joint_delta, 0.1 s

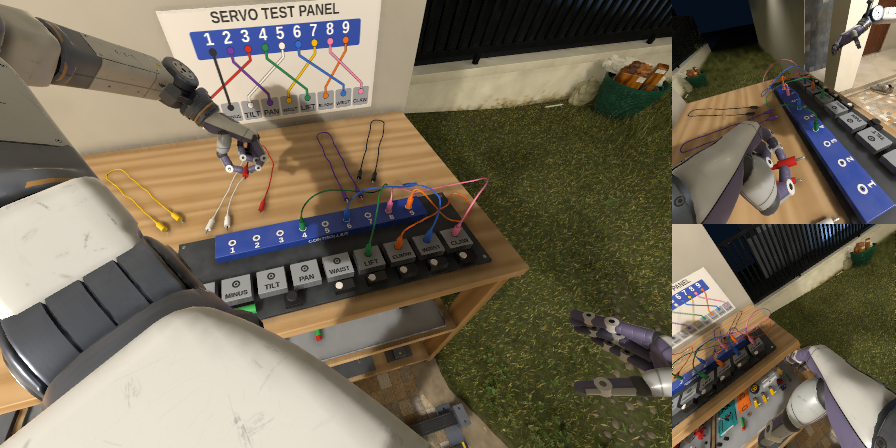R joints 14 67 -25 127 -91 40 -130, 426 -143 106, -21 82 -53, 98 15 -15, 96, tips 15 -12 123, 21 106 124, 4 106 125, -13 107 122, -28 104 102. L joints -3 113 -36 84 -9 69 106, 359 517 112, -29 -37 -88, -79 62 0, 1, tips 17 -34 106, 19 -57 108, 7 -44 63, -10 -42 56, -22 -42 51. Torso joints 620. Base. Head 40 50. Camera 109 49 527, 49 41 -77, 64 -77 0

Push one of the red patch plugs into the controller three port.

Rt500500500 L497499505499499500502499t501494498i501505497m500500500r500500500l501501501 B500500500 E499500
